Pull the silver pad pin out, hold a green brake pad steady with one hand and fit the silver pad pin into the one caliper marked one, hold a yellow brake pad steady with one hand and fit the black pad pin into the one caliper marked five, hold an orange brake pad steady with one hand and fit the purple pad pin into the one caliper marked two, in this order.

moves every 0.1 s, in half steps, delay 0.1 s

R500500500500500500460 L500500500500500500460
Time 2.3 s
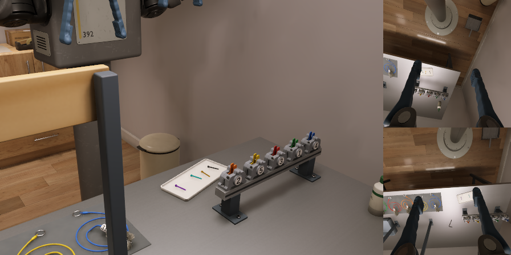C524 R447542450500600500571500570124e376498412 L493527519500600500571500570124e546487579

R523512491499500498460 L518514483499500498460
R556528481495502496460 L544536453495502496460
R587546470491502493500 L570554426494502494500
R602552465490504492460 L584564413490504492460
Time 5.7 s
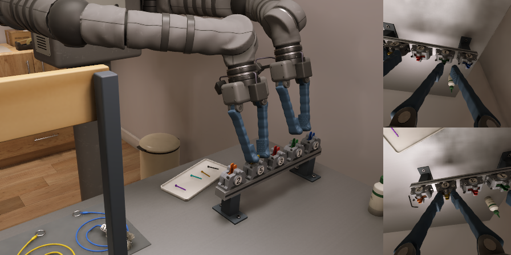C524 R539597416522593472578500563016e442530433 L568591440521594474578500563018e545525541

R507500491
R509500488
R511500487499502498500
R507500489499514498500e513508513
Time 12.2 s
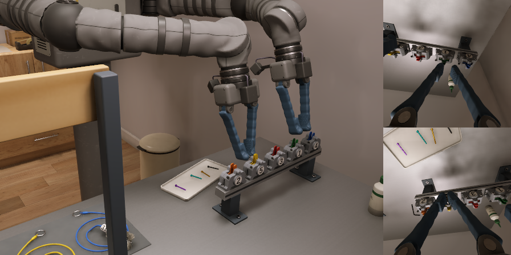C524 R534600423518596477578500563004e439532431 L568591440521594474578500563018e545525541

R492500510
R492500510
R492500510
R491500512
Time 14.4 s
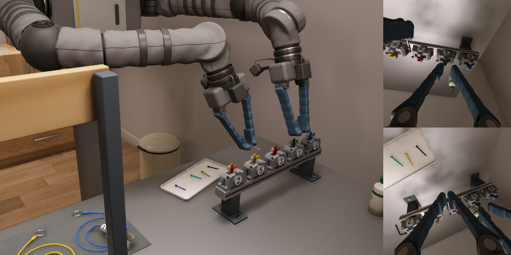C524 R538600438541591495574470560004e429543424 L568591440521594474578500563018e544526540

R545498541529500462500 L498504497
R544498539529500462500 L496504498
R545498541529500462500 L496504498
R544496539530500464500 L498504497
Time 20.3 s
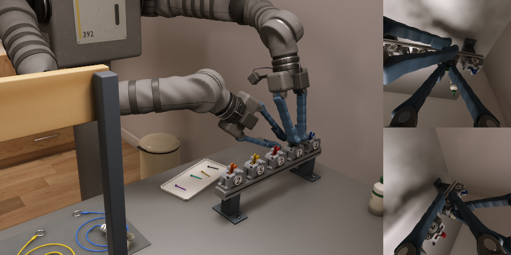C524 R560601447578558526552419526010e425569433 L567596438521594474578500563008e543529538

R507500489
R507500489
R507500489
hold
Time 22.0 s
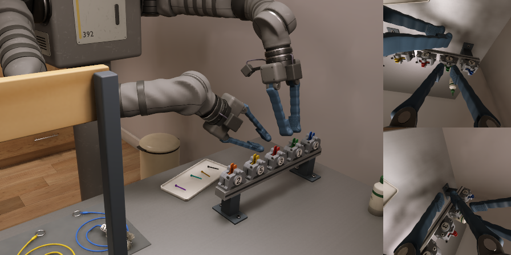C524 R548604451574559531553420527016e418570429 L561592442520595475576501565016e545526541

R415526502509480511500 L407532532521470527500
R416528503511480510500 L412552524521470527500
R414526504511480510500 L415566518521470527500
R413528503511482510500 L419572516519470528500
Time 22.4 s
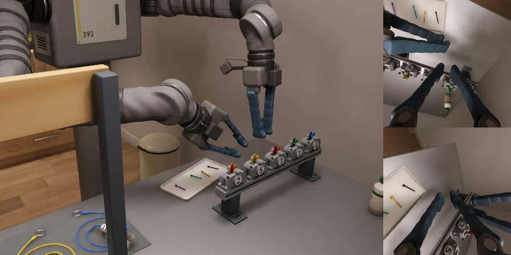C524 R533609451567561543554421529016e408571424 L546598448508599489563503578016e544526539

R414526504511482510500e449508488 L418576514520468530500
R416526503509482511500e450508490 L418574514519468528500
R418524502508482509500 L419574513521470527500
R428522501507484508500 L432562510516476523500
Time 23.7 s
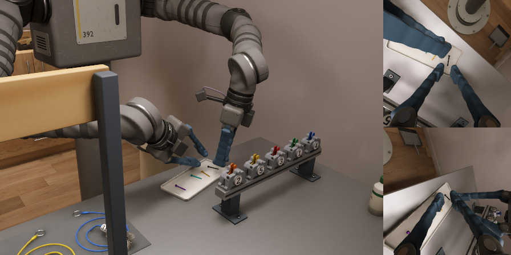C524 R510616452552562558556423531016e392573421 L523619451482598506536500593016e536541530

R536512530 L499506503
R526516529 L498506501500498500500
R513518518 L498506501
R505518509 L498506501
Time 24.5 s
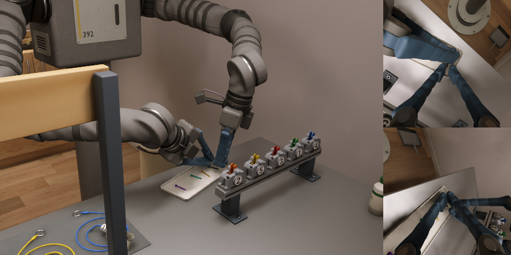C524 R515621457551562559556423532000e399575424 L522621452482598506535500594007e536542530

R497504502 L494506501
R495504503 L492510502
R494504501 L492512502e499514503
R494504501 L493512504e499516503
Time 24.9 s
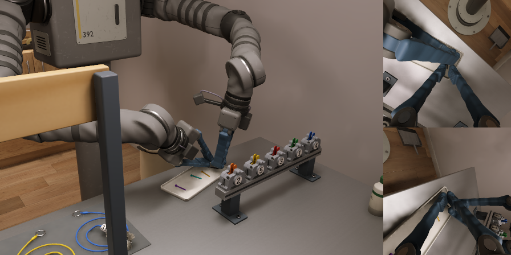C524 R515621458552562559555423532000e398576424 L521621452482598506535500594007e536542530

L495512503
R497504502 L497514502
R498504501
hold
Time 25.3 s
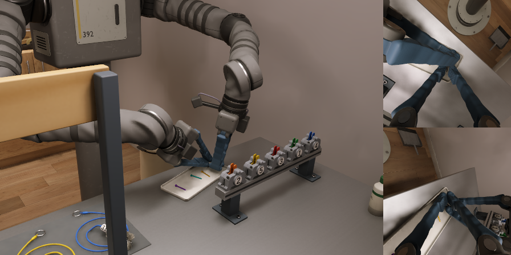C524 R514621458552562559555423532000e397576424 L520624453482598506535500594007e536545531

hold
hold
L500502500500500500493
hold
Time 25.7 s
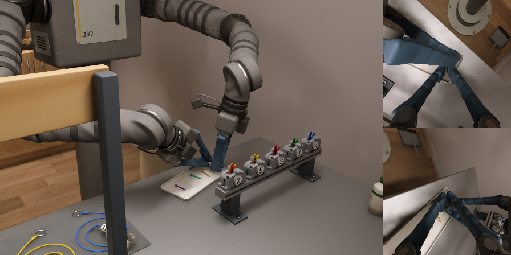C524 R514621458552562559555423532000e397576424 L520624453482598506535500594007e536545531

hold
hold
hold
hold
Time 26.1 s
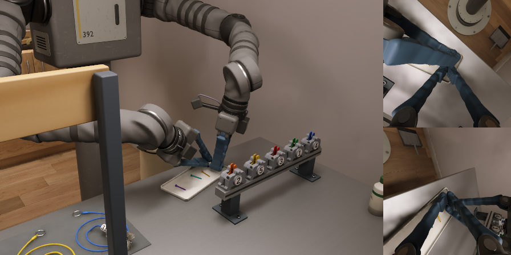C524 R514621458552562559555423532000e397576424 L520624453482598506535500594001e536545531

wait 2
R500502500
hold
R500500500
R500498500
R499496498 L500500500
R496490498 L500496500
R488470495 L500482500
R478456494 L502468499
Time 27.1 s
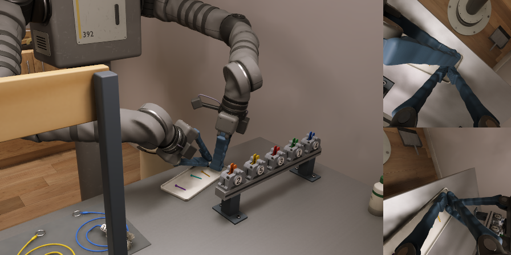C524 R514621458551562559556423532000e397576424 L520624453482598506535500594001e536545531

R481460495 L502470499
hold
hold
R500498500
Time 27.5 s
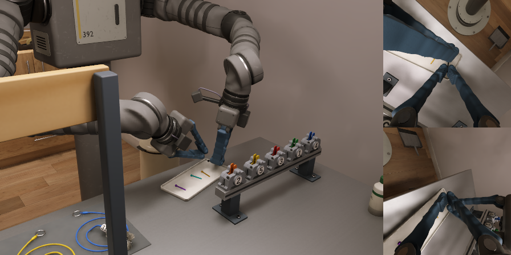C524 R511615457552562559556423532000e394573421 L520620453482598506535500594001e537542531

hold
R499498498499500498512 L499498498
R503496494491504489500 L500490493499508498500
R506492487483506480500 L502480485497514495500
R509490483478510471500 L504472479496520493500
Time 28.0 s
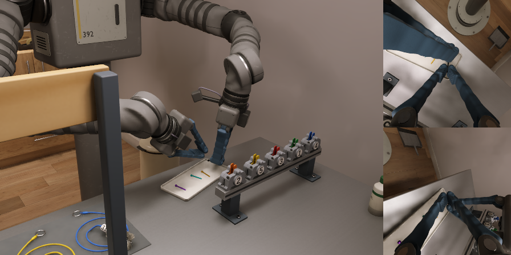C524 R511614457553562558554423533000e393573421 L520619452482598506535500594001e537542530

R510488482476510468500 L505470476495522491500
R510486482476510468500 L505470476495522491500
R510486482476510468500 L504470475495522491500
R510486482476510468500 L506470475496522493500
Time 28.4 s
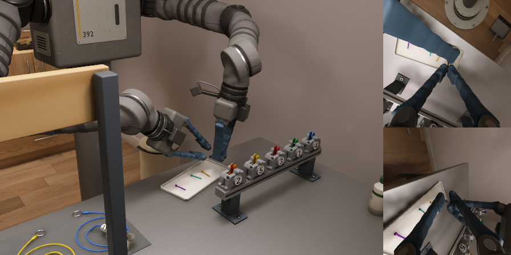C524 R513613454566559546543419541012e386575422 L521614448487599506547501588001e535537527

R510486482475512466500 L505468474494522494500
R510486482477510465500 L505470476494522494500
R510484482477510465500 L505470476493522492500
R509484481476510468500 L505470476495522491500
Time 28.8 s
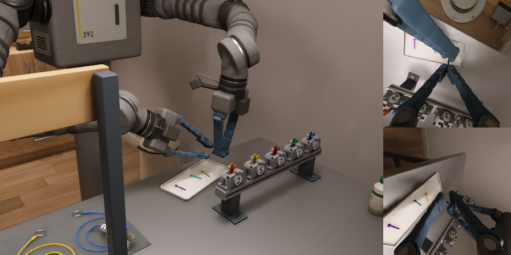C524 R515610451580550534529419551012e379579423 L522609444492600504558502581001e533533524

R509484483476512468500 L504470475495522491500
R509484483476512468500 L504468475495522491500
R509484483475512466500 L506470475495522491500
R509486483475510466500 L506470475496522493500
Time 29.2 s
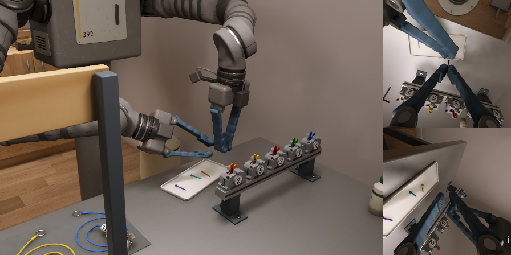C524 R516607447590538522518423561012e374584427 L523604440497600501569501573001e531529522

R509484483476510468500 L505470476496522493500
R511482484484508477500 L505472481
R516480488 L507476484498508497500
R514484492
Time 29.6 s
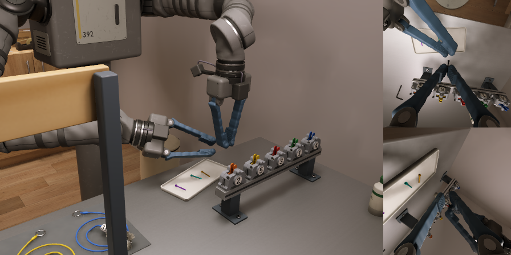C524 R518605445596523513508429570012e371590433 L524599436501600499577500564001e529525520

L503494494
hold
R502500499 L502500499
hold
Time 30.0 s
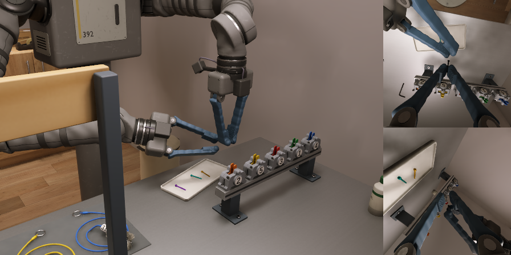C524 R519603444597521512507430571012e373591433 L524597435502600499578500563001e528524519

R502498499
R505492492506500506500
R510486485510502508500
R511484484510502508500e517494493
R511488487
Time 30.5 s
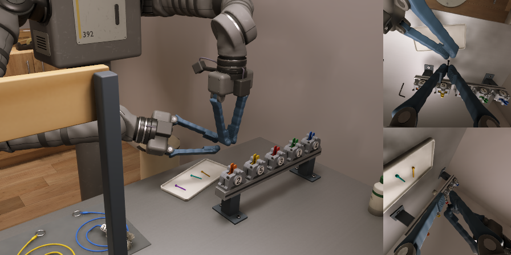C524 R520601443596523512509428569012e374589432 L524597435502600499578500563001e528524519

hold
hold
hold
hold
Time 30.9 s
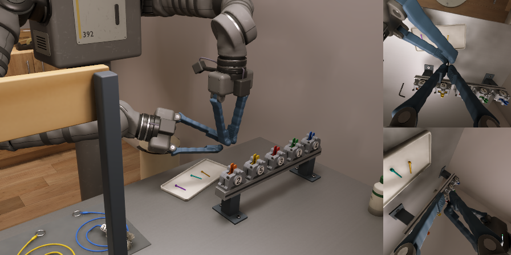C524 R522600441596525512511427567012e376589431 L524597435502600499578500563001e528524519

R500500500500500500488
hold
hold
hold
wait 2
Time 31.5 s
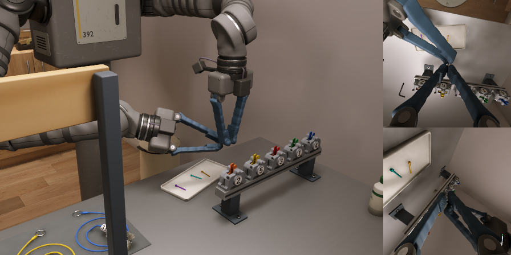C524 R522600441596525512511427567004e376589431 L524597435502600499578500563001e528524519

hold
hold
L500500500500500500512
hold
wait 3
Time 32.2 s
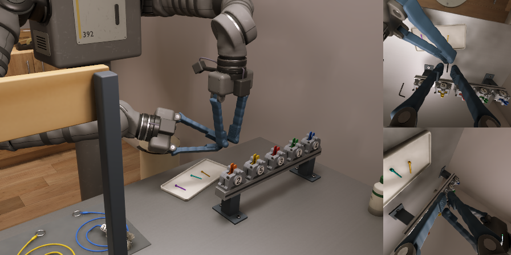C524 R522600441596525512511427567004e376589431 L524597435502600499578500563018e528524519

hold
L502494499497500499500
L504484495492500495500
R506500494505500504500 L512480486488500491500
R515500482513500513500 L526486469486500488500
R525498471519500521500 L539494452486500488500
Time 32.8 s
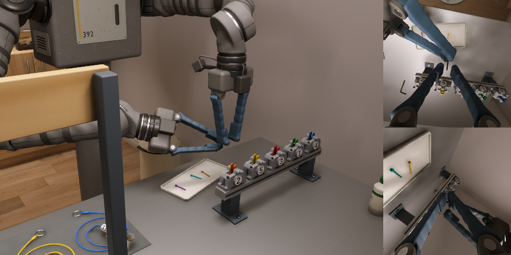C524 R522600441596525512511427567004e376589431 L525595434503600496578500563018e530523520

R530500464525502527500 L547500442486500488500
R528498465526502529500 L547502442484500489500
R527498468527502530500 L546504447484500489500
R523498472526500531500 L540506453484500489500
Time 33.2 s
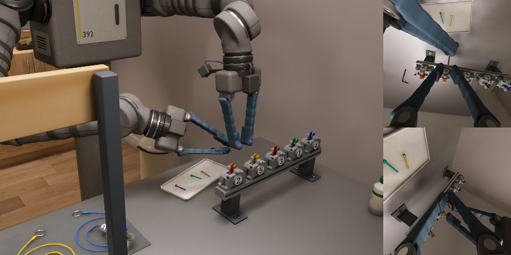C524 R526600435592536516522420556004e383583426 L532594425511599487578500563018e526524517

R519498477526500531500 L532508460486500488500
R515496482525500530500 L526510469486500488500e500522500
R511498487525500527500 L519512477486500488500
R506498490519500521500 L512512486488500491500
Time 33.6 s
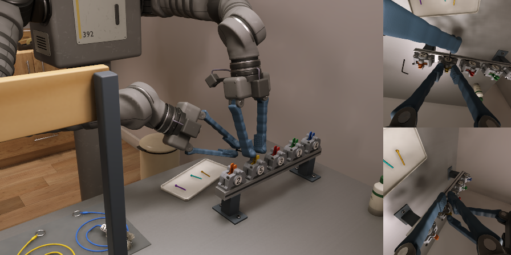C524 R530600431584549522537418544004e392575422 L538595418517596479578500563018e524527515

hold
hold
R500500500501500502500 L500500500499500498500
hold
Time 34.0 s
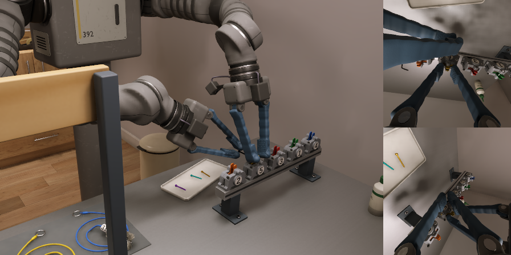C524 R531599430579555527544418536004e396571421 L540597416521594474578500563018e526529516

hold
hold
R503500498500504500500 L500500500500500500490
R504500495
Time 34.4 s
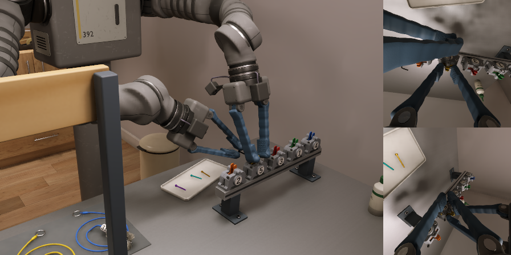C524 R531599430579555527544418536004e396571421 L540597416522594473578500563018e526529517

R506500494500504500500
R506500494
R506500494
R506500494
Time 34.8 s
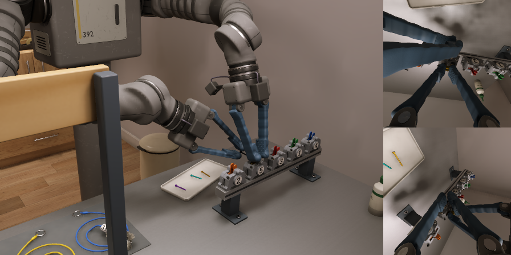C524 R532599429580555525545418535004e397571421 L540597416522594473578500563008e526529517

R505500492 L500498500
R506500494
hold
hold
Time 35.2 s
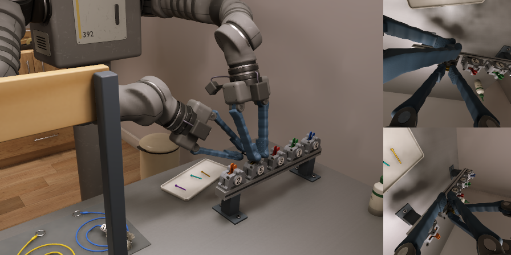C524 R533599428580555525545418535004e398571421 L540597416522594473578500563008e526529517

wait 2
R502500496
R504500495
R505500492
R506500494
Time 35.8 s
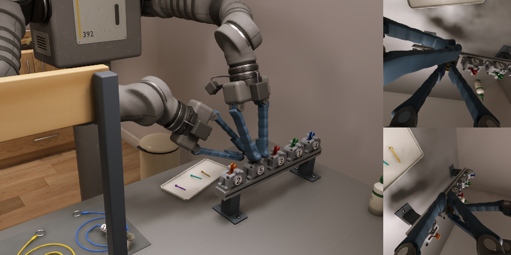C524 R533599427580555525545418535004e398571421 L540597416522594473578500563008e526529517

R506500494 L500498500
R504500495
R507500491
R507500489
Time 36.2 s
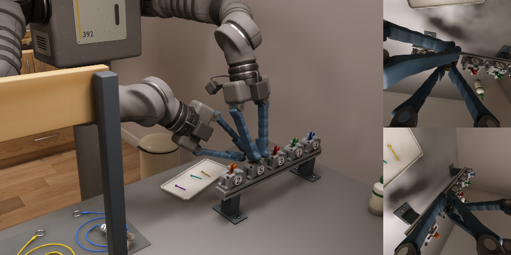C524 R534599427580555525545418535004e399571421 L540596416522594473578500563008e526529517

R509500488
R508500490
R506500494
hold
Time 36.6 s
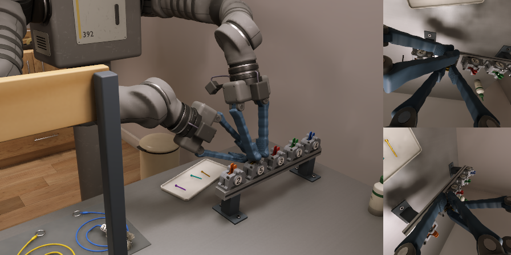C524 R535599425580555525545418535004e401570421 L540596416522594473578500563008e526529517

hold
hold
R502500499500500500510
R502500499500500500504
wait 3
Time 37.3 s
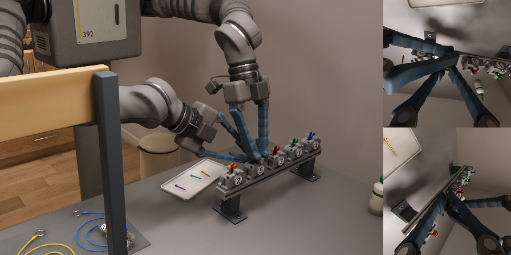C524 R535599424580555525545418535006e401570421 L540596416522594473578500563008e526529517

hold
hold
R495504503505502504500
R489506509509504507500
R483510510511508510500
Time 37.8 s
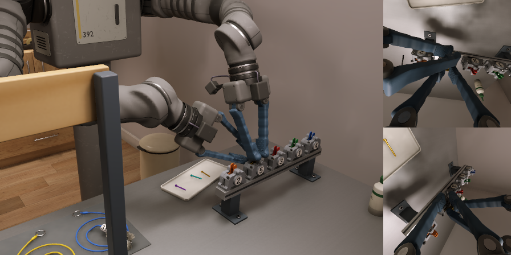C524 R535599425580555525546418535010e401570421 L540596416522594473578500563008e526529517

R480512509511508510500
R487512501509506507500
R496508493
R504504491
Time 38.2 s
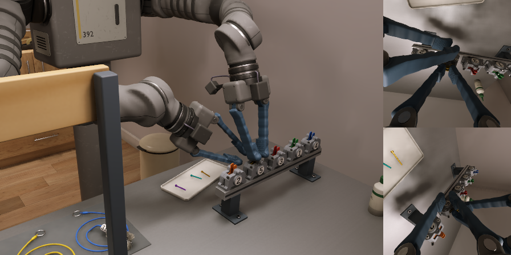C524 R532601426578558526552419527010e399570421 L540596416522594473578500563008e526529517

R508500490
R507500489
R507500489
R508500490
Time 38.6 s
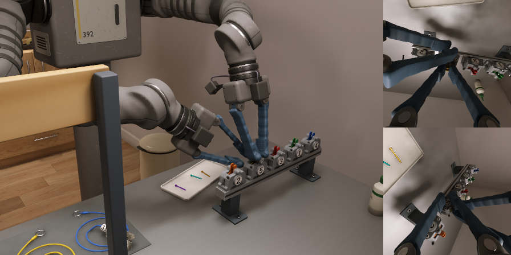C524 R533601425578558526552419527010e400570421 L540596416522594473578500563008e526529517

R507500491
R506500494
hold
R504500495
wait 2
R500500500500502500506 L500502500500500500508
R493500509 L500500500
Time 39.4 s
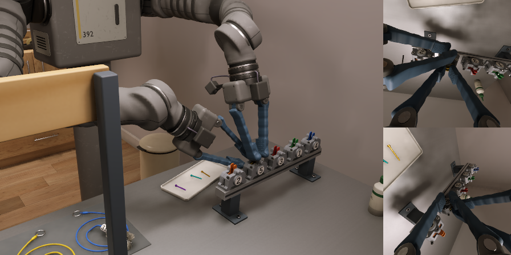C524 R534601424577558526552419527010e401569421 L540596416522594473578500563008e526529517

R483500522 L500494500
R469502534 L498484504
R450510530503504505500 L489476513
R432520519508506509500e440512493 L476472526501500502500
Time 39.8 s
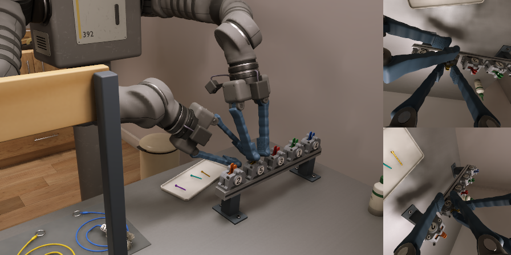C524 R532602426578558525552419526016e398570421 L540596416522594473578500563016e526528517

R422528509511510514500 L445482537506496510500
R418532507513510513500 L416498543509492520500
R418532507514510515500 L402524535515488529500
R418532507513510513500 L405548524517488532500
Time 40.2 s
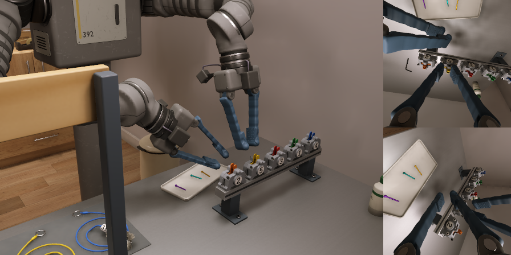C524 R519606429575561524558421519016e387572420 L532592421518595476576502564016e530525520

R418532507514510515500 L412570513518488534500
R417532505513510513500 L414584504518488534500
R418532507514510515500 L417592501518486534500
R420532506513510513500 L418592500517486532500
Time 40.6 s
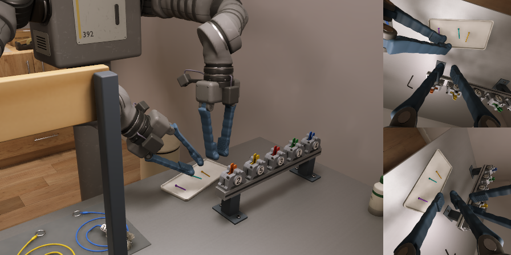C524 R505611430572565524566425509016e375572419 L516602425501599486570510571016e526531516

R433526505512508512500 L430580500515488529500
R446520504508506509500 L447562501511492522500
R469510502 L468536500507496512500
R485506502502500503500 L487516501503498505500
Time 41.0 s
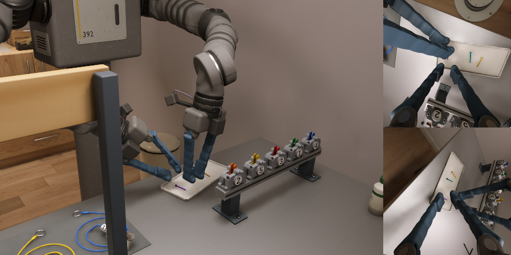C524 R494615431569568525570429501016e365571420 L505615425486599494563514576016e517541511

hold
hold
hold
R516502500500500500484 L500502500500500500492
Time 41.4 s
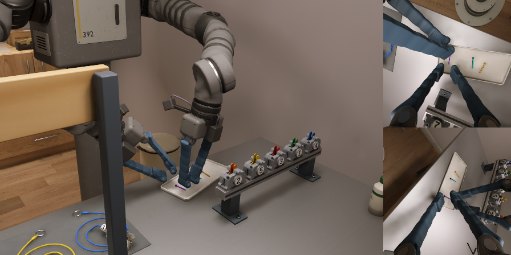C524 R491617431567569525572430500016e363571420 L502619425482598496562515577016e516542510

R531506501 L500504500
R535512505 L500506500
R528516511 L500506500
R516518511 L498506501
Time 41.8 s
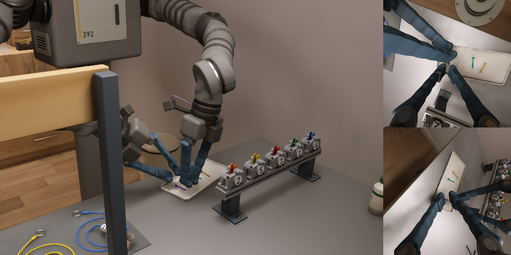C524 R495617431567569526572430500000e367572420 L502619425482598496562515577007e516542510

R509518507 L497506502
R501518502
R500514500 L497504502
R498510501
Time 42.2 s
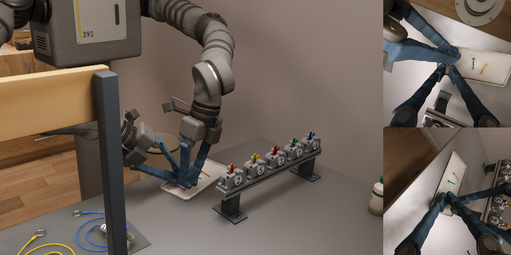C524 R497620433567569525572430500000e369574420 L501620425482598496562515577007e516543510

R498506501 L497504502
R497504502 L495506503
R495504503 L493510504
R495504503 L494512506
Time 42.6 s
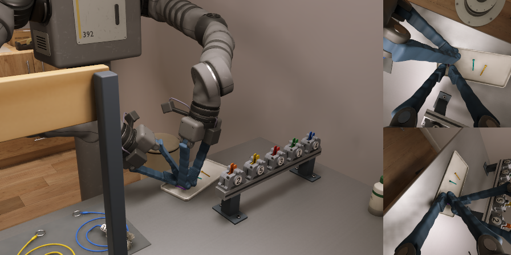C524 R497621433568569525572430500000e369574421 L501621425482598496562515577007e516543510

R495504503 L494514506
L496514505
L497512502
hold
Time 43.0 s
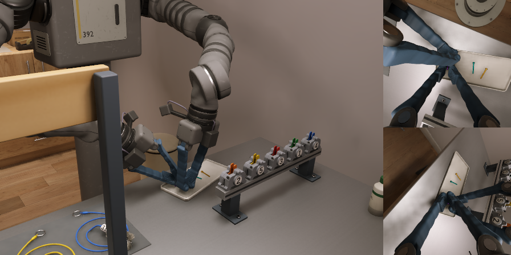C524 R496622433568569525572430500000e368574421 L500623426482598496562515577007e517545511

hold
hold
hold
R498504501
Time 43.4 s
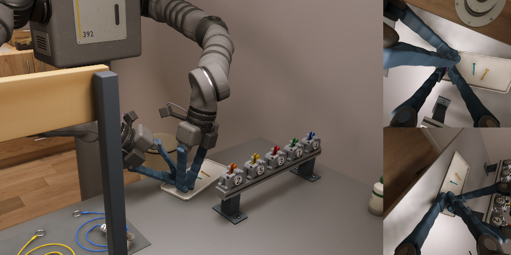C524 R496622433568569525572430500000e368574421 L500624426482598496562515577007e516545511

hold
hold
hold
hold
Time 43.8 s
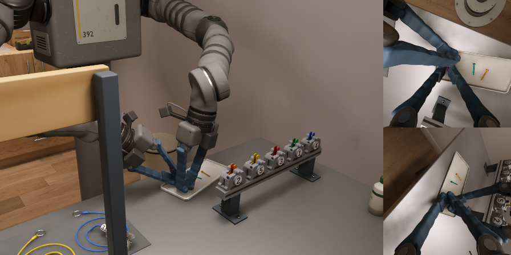C524 R495622434568569525572430500000e368574421 L500624426482598496562515577007e516545511

L500500500500500500493
R500502500
hold
hold
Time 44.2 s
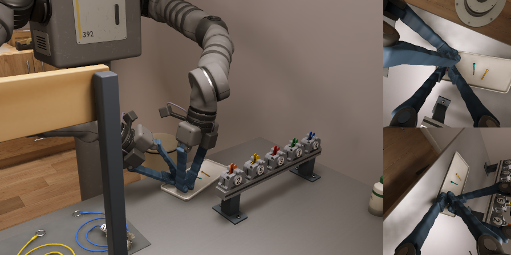C524 R495622434568569525572430500000e368574421 L500624426482598496562515577005e516545511

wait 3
R500500500
hold
R500498500
R500494500
R497488499 L500496500
R488470500 L500482500
